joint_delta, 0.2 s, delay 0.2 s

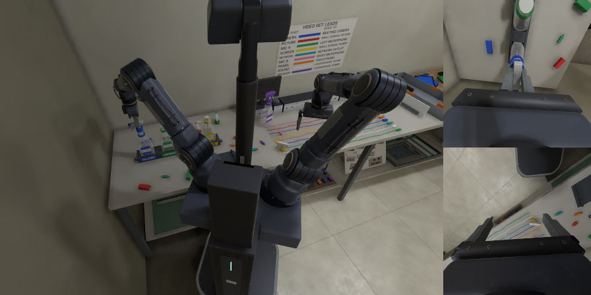R joints -3 -1 1 118 -22 66 13, 332 -251 319, 0 0 -100, 0 100 0, 110. L joints 61 18 5 83 -15 62 72, 285 613 252, 0 0 -100, -84 -55 0, 16. Torso joints 577. Base. Camera -536 -69 970, 70 20 -69, 24 -97 -3

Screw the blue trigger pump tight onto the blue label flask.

L500504498507499489501492 B500500500
